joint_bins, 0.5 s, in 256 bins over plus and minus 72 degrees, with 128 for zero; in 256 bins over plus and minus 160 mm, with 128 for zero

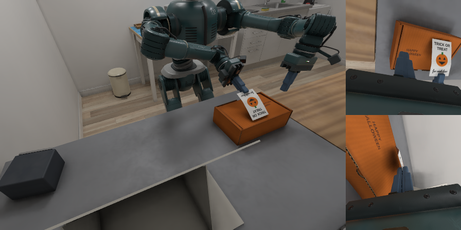R joints 95 21 -111 122 18 -93 22, 500 -40 143, 92 0 -38, 38 0 92, 0. L joints 85 23 -72 71 89 -95 47, 561 96 149, 0 -21 -98, 0 -98 21, 0. Torso joints 379. Base. Camera 903 -503 489, -72 30 -63, 42 91 -5

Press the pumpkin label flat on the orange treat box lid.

120 125 123 126 120 125 133 0 128 108 126 107 123 132 126 0 128 128 128 128
